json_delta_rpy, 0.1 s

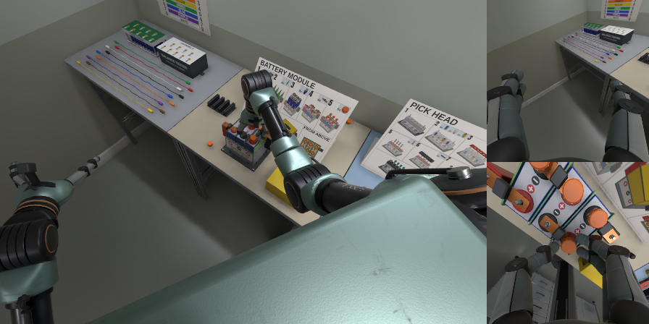R 560 -252 157, 0 1 -100, -26 -97 -1, 25, tips 0 -22 145, 12 20 146, -12 21 147. L 530 283 348, 93 4 -37, -5 -97 -25, 126, tips 0 75 145, 12 -74 147, -12 -74 147. Base. Camera 116 -26 801, 47 -20 -86, -39 -92 0

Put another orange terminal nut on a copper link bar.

{"right": {"position": {"x": 0.0, "y": 0.0, "z": 5.0}, "grip": 0.21}}
